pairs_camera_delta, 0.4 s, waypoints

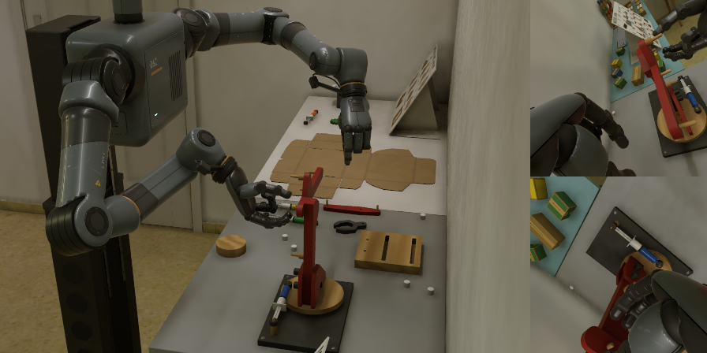R 40 63 1426, 97 11 -23, 0 92 40, 38, tips 17 20 124, 26 74 125, 6 74 125, -13 40 66. L 199 -50 1594, 1 91 41, -10 -40 91, 13, tips 17 -26 123, 25 -67 125, 6 -44 75, -13 -40 67. Base. Camera 907, -1 -91 -41

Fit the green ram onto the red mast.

R: position x=-16 y=-2 z=+4 rotation rx=+0.0 ry=+0.1 rz=+0.0 grip=+1 thumb thumb_x=+0 thumb_y=+0 thumb_z=+0 index index_x=+0 index_y=+0 index_z=+0 middle middle_x=+0 middle_y=+0 middle_z=+0 ring ring_x=+0 ring_y=+0 ring_z=+0 | L: position x=+6 y=-10 z=+21 rotation rx=+0.1 ry=+0.0 rz=+0.1 grip=+1 thumb thumb_x=+0 thumb_y=+0 thumb_z=+0 index index_x=+0 index_y=+0 index_z=+0 middle middle_x=+0 middle_y=+0 middle_z=+0 ring ring_x=+0 ring_y=+0 ring_z=+0 | base forward=+0 left=+0 turn_left=+0.0
